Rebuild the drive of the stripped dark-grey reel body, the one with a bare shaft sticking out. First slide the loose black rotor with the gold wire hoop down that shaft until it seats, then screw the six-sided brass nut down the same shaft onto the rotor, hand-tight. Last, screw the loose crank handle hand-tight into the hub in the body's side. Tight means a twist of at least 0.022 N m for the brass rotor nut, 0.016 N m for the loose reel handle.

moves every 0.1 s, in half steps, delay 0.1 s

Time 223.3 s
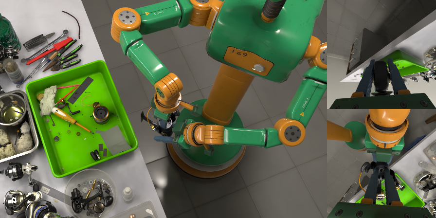C567 R524774353505600499457501410014e494714396 L519799355439574528458500409032e606748340

R504504502
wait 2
R502504500
hold
R502506502
R502504504
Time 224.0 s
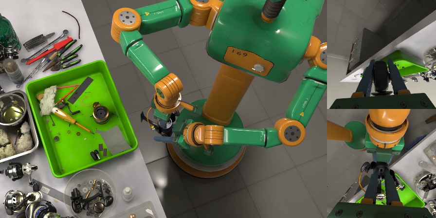C567 R523774353505600500457502410014e494714396 L518799355439574529458501409032e606748340

R504504504
hold
hold
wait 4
R506504502
R508504499
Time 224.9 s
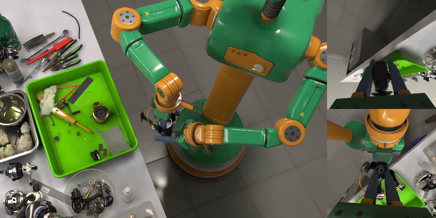C567 R524774353504600499457501410014e494714396 L518799355439574528458500409032e606748340

R506504500
R504506498
hold
R502504498
R502504502
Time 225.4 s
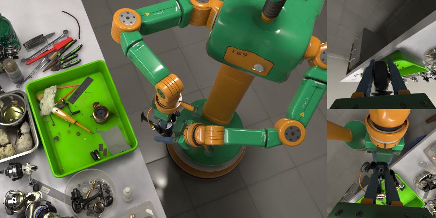C567 R524774353504600500457502410014e494714396 L519799355439574529458501409032e606748340

hold
R504504502
hold
R504504502
R502504502
R500504500
hold
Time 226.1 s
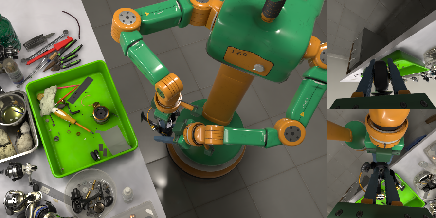C567 R524774353504600500457502410014e494714396 L518799355439574528458500409032e606748340

R500504500
R500504502
R500506504
R502504506
R502504506
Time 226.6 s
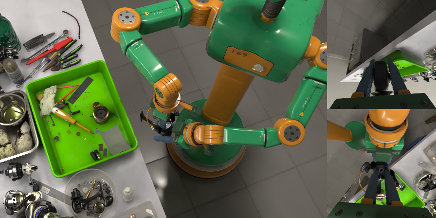C567 R523774353505600499457502410014e493714397 L518799355439574528458500409032e606748340

R502504502
hold
hold
R502506500
hold
